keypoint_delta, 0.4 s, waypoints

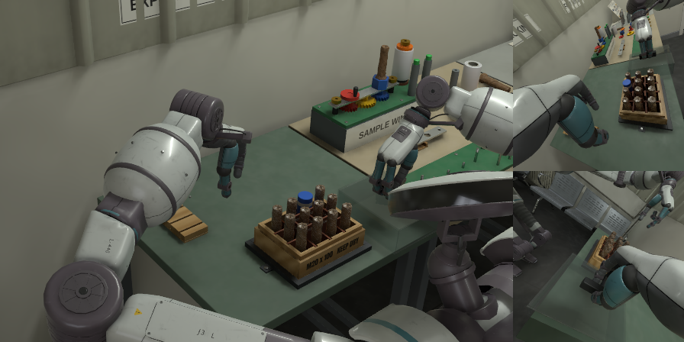R 367 1025 1506, -4 100 -3, -78 -5 -62, 15, tips 22 41 154, 34 76 155, 9 76 155. L -24 892 1327, 6 100 0, -29 2 -96, 33, tips 21 -21 153, 22 -95 154, 9 -54 92. Base. Camera 1126, 2 55 84, 100 -3 0

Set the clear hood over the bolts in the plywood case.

R500500500488500491511501509t503528489i497483494m499485493 L445481491480499495492501501t500500500i499500500m500501499 B500500500
